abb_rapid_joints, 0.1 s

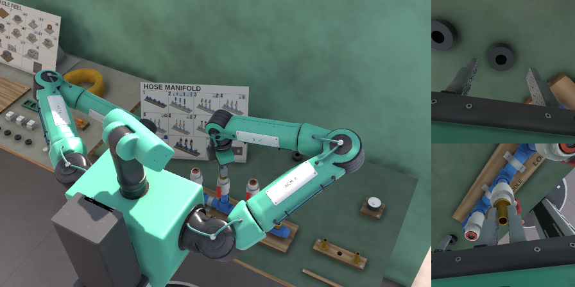R joints 120 35 -98 133 -66 81 -44, 360 -93 232, 0 0 -100, -66 -75 0, 14. L joints 106 55 -121 139 -98 72 -68, 373 228 50, 0 1 -100, 50 -87 -1, 72. Torso joints 545. Base. Camera -547 -645 1443, 59 37 -71, 49 -87 -5
T_ROB_R: MoveAbsJ [119.8,34.6,-97.9,132.8,-65.9,80.7,-43.8], vmax, fine, tool0;
T_ROB_R: g_MoveTo 14.2;
T_ROB_L: MoveAbsJ [105.8,55.4,-121.5,139.0,-98.1,71.8,-67.8], vmax, fine, tool0;
T_ROB_L: g_MoveTo 71.8;
Set_torso [545.4];
Set_base [0.0,0.0,0.0];

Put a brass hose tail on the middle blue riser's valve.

T_ROB_R: MoveAbsJ [119.5,34.7,-98.1,132.8,-66.2,80.6,-43.9], vmax, fine, tool0;
T_ROB_R: g_MoveTo 34.2;
T_ROB_L: MoveAbsJ [105.9,55.4,-121.4,139.0,-98.0,71.8,-67.8], vmax, fine, tool0;
Set_base [0.0,0.1,0.0];
